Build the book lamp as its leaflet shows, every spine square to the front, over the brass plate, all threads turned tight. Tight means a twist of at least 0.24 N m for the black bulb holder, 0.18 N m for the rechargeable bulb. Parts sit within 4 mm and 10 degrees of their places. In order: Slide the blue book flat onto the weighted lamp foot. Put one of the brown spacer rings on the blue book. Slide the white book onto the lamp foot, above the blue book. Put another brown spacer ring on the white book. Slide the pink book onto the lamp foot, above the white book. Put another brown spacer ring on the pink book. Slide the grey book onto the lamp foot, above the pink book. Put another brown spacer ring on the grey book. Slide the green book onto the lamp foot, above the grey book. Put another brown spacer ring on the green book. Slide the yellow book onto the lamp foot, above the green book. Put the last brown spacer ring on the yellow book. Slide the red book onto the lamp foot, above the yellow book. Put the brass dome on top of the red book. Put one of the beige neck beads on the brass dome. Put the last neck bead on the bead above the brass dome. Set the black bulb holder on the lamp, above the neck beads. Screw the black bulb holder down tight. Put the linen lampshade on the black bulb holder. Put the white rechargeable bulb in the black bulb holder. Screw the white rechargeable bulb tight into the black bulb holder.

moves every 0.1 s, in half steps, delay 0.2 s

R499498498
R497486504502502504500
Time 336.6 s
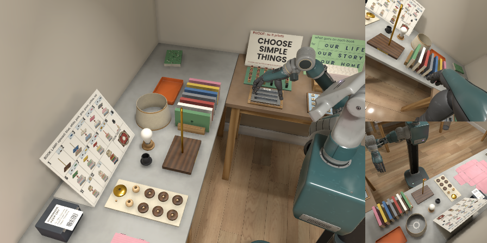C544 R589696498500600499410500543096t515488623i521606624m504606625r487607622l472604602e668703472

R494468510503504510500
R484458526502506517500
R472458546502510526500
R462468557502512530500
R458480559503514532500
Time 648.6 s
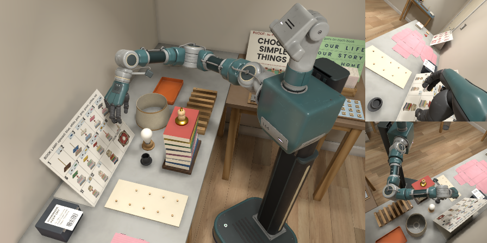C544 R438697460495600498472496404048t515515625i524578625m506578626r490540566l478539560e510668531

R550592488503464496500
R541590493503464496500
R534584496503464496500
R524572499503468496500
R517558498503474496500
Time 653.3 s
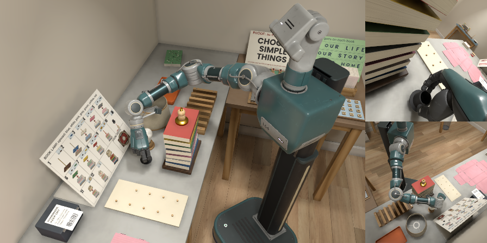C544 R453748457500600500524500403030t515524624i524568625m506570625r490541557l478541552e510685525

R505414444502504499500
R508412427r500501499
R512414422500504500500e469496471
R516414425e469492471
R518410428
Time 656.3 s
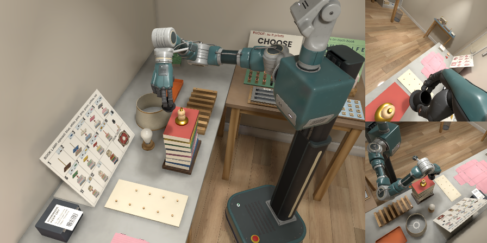C544 R486670464500600500491500400030t515524624i524568625m506570625r490543556l478542551e521670541

hold
Rt500518495
hold
hold
hold
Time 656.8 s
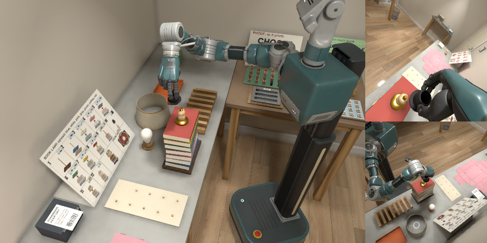C544 R487670468501600500489500401030t515524624i524568625m506570625r490543556l478542551e525670546

hold
Rt501520495i498490498m500490497
Ri498490497m500490496
Rt501521494m500489496
Rt502521494
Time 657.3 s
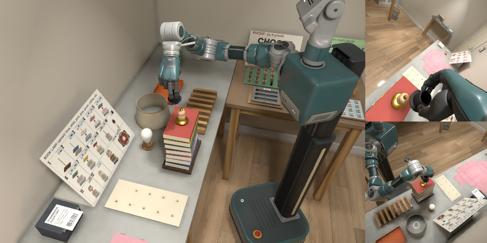C544 R488670469501600500489500401030t514524624i524568625m506570625r490543556l478542551e526670546

Re504496507
Re508478521
Re511456530
Re512446532
R504498498t502523493i499489497m499489496e515450530
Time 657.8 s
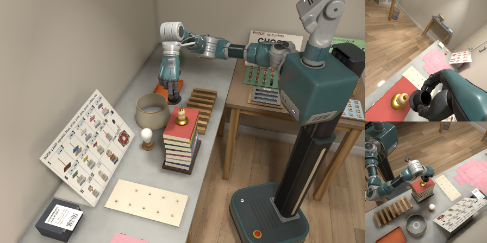C544 R488670469501600500489500401030t514524624i524568625m507570625r490543556l478542551e527665550

Rt502525493m499488496e513452525
Ri498488497e514452524
Rt503525492
R504496498t503526491m500487495
Ri498487496
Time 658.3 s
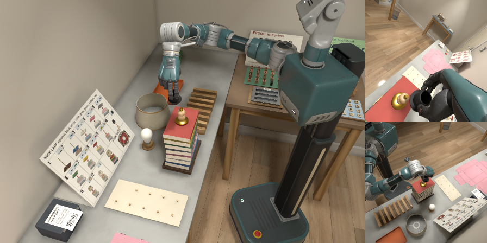C544 R488669469500600500489500401029t515524624i524568625m506570625r490543556l478542551e530653555

R503500496
hold
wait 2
R504498498499500498500
hold
hold
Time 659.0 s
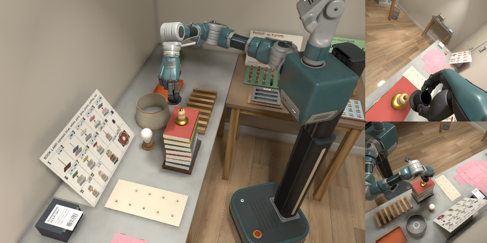C544 R488670469501600500489500401029t515524624i523568625m506570625r490543556l478542551e530653555

R523508493
R539520489501500502500
R538526490
R522526491
R510518493
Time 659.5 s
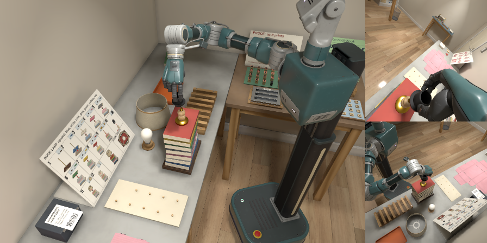C544 R493673468501600500489500401029t515524624i523568625m506570625r490543556l478542551e531655557

R504510494
R502506495
R502506495t501525492
R503506496
R504506498
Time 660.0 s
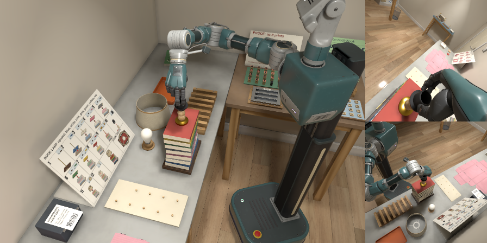C544 R494677467501600500489500401029t515524624i523568625m506570625r490543556l478542551e531656557

hold
hold
R503504496500512500500t501525492i499489497m500490496
R504504498500530500500t501523494i499491498m500491497
R504504498502552499500t501521495i499492498m500492498
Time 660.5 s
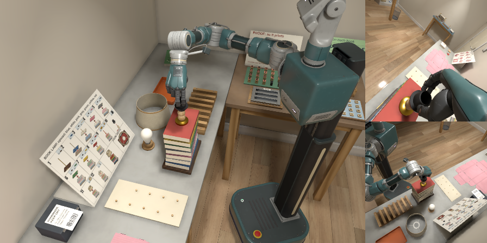C544 R494677467501600500486500401029t514523624i523567625m506568624r490543556l478542551e532657558

R504504498502568499500t502520495i499493498m500492498
R502504499502582499500t503519495
R502504499500590500500t504518496m500492498e501482502
R502504499501594502500t504517496
R502504499503596501500i499493498
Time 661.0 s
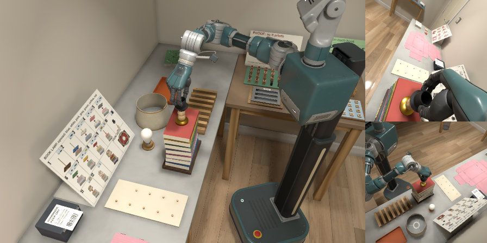C544 R494677466501600500432501427030t513523624i524567625m506569625r490543556l478542551e534653560

R503504501502596499500
R503504501502594499500e461478446
R503504501502594499500e460468435
R504502500502590499500e467448434
R504498500503558501500t503516497m500492498e483450457
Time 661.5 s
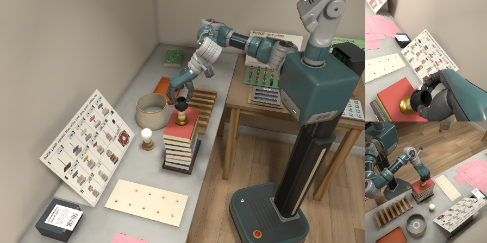C544 R494677466501600499400501502030t514524624i524567625m506570625r490543556l478542551e525647548

R505494502503524501500
R505494502
Re502490499
R504496500502500499500
hold
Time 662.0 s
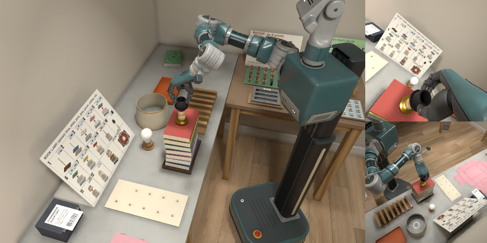C544 R494677467500600499404501528030t515524624i525568625m506570625r490543556l478542551e523640542

Rt501511497i498494499m500494498
R504498500t500504499i499498499m500498499
R504500500t500499500i500501500m500501500e504490503
Rt500499500m500501500
Rt500498500i500501500m500501500
Rt500497500i500502500m500502500
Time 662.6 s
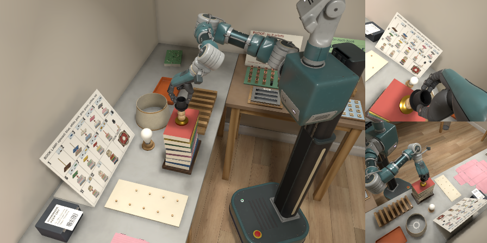C544 R494677467501600500404501528033t515523624i525570625m507572625r490543556l478542551e523638542

Rt500496500i500503500m500504500
R502500499i500503500m500503500
Rm500501500r500500501l500500501
R501500497500492500500i499501500r500500503l500499504
R500500496500482500500r500497505l500499503
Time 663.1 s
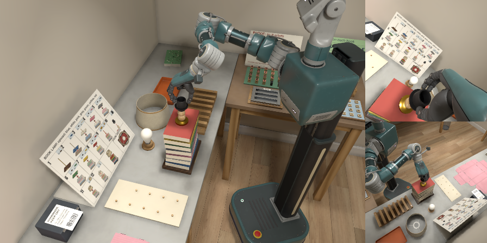C544 R494677467501600500404501528041t515519624i525574625m507576625r490543556l478542551e523638543

R501498497500462500500r500498506l501498505
R504498498498442501500r500500504l501500503
R504498498498420501500r500500504l500500503
R505500497498402501500l500500502
R504500498498394501500e548524563
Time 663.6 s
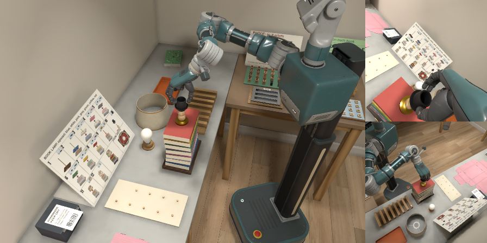C544 R494677467501600500401501487041t515518624i524575625m507575625r490541563l478540557e528642552

R504498498498394501500r500500501
R504496498497396499500l500500501
R503498496497396499500
R501498497497396499500r500500501
R503498496497394499500l501499501
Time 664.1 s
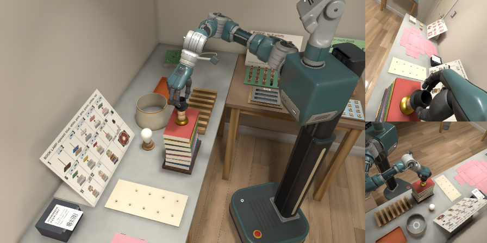C544 R494677467501600501444501417041t515518624i524575625m507575625r490540565l478540559e535647562

R504498498497394499500
R504500498498394501500e458514443
R504500498498392501500
R504498498500392500500
R502500499500392500500
